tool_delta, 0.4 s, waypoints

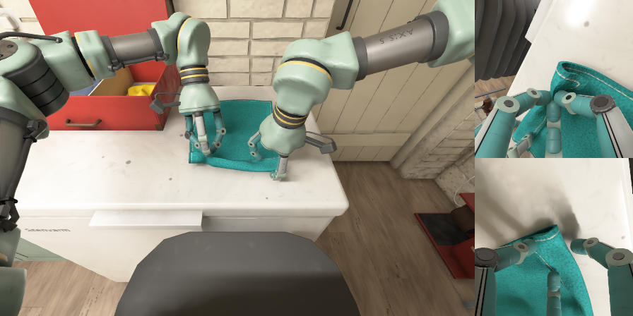R 83 374 321, -6 99 14, -83 3 -56, 48, tips 0 -32 146, 28 16 147, -28 16 147. L -70 348 332, 12 85 -52, -88 34 34, 1, tips 0 9 143, 8 -7 145, -5 -3 142. Base. Head 0 48. Camera 400, 0 75 66, 100 0 0

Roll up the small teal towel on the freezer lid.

R501500508501499500501t500500501i500500500m500500500 L500500500500500500515t500482488i474517478m521512482 B500500500
